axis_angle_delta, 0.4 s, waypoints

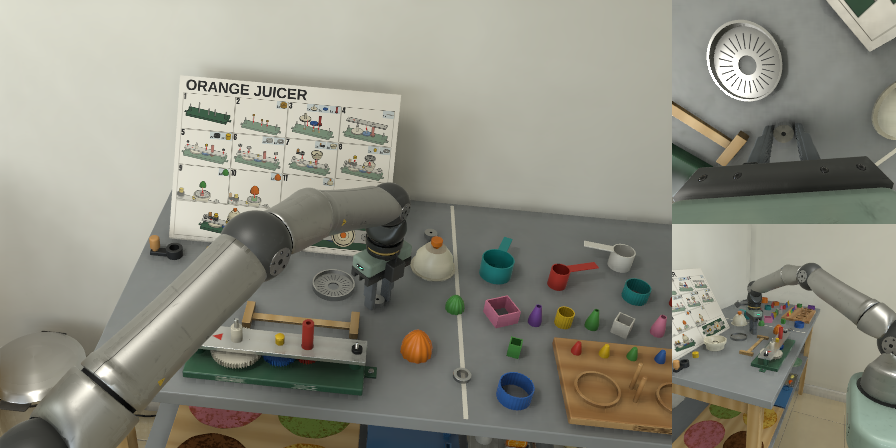R 632 -388 16, 0 0 -100, 71 -71 0, 31. Base. Camera -473 -351 990, 81 4 -59, 9 -99 5

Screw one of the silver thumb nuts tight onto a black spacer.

position: 0.0 0.0 0.8; gripper: 1.7
